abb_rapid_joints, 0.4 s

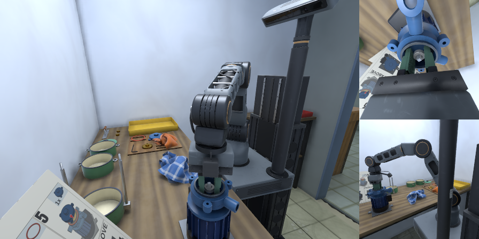R joints -50 22 84 0 74 163, 369 374 171, 0 0 -100, -92 39 0, 24. Torso joints 377. Base. Camera 510 679 445, -21 -93 -30, -97 23 -2
MoveAbsJ [-50.4,22.4,83.6,0.1,74.4,163.3], vmax, fine, tool0;
g_MoveTo 24.0;
Set_torso [377.1];
Set_base [0.0,0.0,0.0];

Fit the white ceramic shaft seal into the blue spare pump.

MoveAbsJ [-50.4,22.8,84.4,0.0,73.2,163.3], vmax, fine, tool0;
g_MoveTo 15.6;
Set_base [-0.1,0.0,0.0];
